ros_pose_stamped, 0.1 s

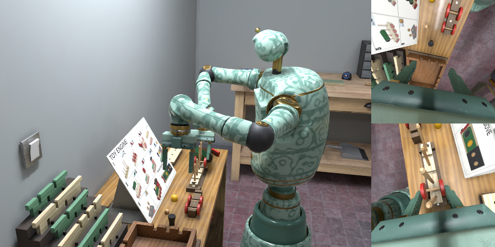R 384 16 83, 6 49 -87, 99 -14 -1, 55. L 455 423 232, 3 20 -98, -99 15 0, 80. Base. Camera 353 1619 843, 6 -93 -35, -100 -7 1
right_pose: {position: {x: 0.3843, y: 0.0165, z: 0.0825}, orientation: {x: -0.731, y: -0.633, z: -0.189, w: 0.170}}
right_gripper: {position: 0.0549}
left_pose: {position: {x: 0.4551, y: 0.4231, z: 0.2318}, orientation: {x: -0.647, y: 0.756, z: 0.065, w: 0.078}}
left_gripper: {position: 0.0800}
base: {forward: 0.0000, left: 0.0000, turn_left: 0.000}

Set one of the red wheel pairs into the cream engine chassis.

right_pose: {position: {x: 0.3852, y: 0.0149, z: 0.0762}, orientation: {x: -0.732, y: -0.633, z: -0.186, w: 0.174}}
right_gripper: {position: 0.0450}
left_pose: {position: {x: 0.4551, y: 0.4229, z: 0.2319}, orientation: {x: -0.647, y: 0.756, z: 0.065, w: 0.078}}
base: {forward: 0.0001, left: 0.0002, turn_left: 0.000}
